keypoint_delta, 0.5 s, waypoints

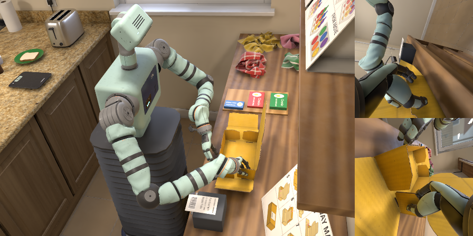R 161 1118 957, 52 85 -6, 25 -8 97, 0, tips 12 34 104, 18 43 105, 3 44 105. L 41 1107 1048, 47 86 -18, 19 10 98, 47, tips 13 -9 104, 18 -69 105, 4 -68 105. Base. Camera 1162, -7 64 77, 99 11 0

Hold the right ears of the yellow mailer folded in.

R457551516583405468582408468t510525487i498481489m502491495 L504501498500499505499498496t500500500i500500500m498497501 B500500500
